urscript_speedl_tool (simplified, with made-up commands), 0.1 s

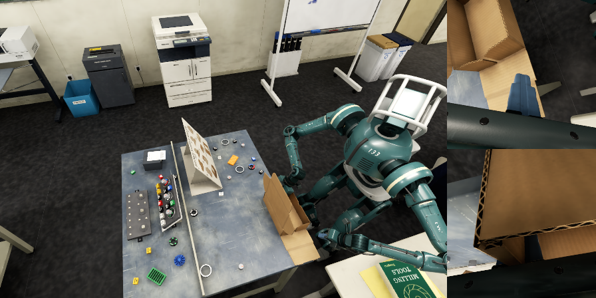R 303 1221 766, -54 83 -14, 29 3 -96, 9. L 492 1157 493, -40 78 48, 80 55 -24, 0. Base. Camera 2009, 1 73 68, 100 -1 0

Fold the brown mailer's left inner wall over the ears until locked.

right: speedl(in_tool([0.000, 0.000, 0.000, 0.00, 0.00, 0.00]), a=5)
right: rq_move(243)
left: speedl(in_tool([-0.010, 0.126, 0.027, 0.24, -0.44, 0.20]), a=5)
left: rq_move(255)
set_base([0.000, 0.000, 0.00])
